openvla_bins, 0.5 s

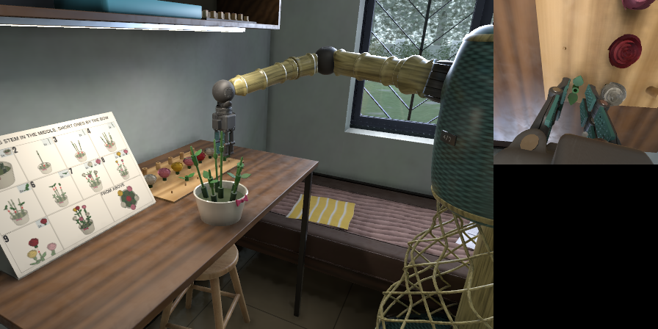R -90 -59 1441, -1 94 34, -74 -24 62, 31. Camera 493, 2 -94 -34

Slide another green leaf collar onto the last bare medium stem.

128 139 133 128 127 128 70
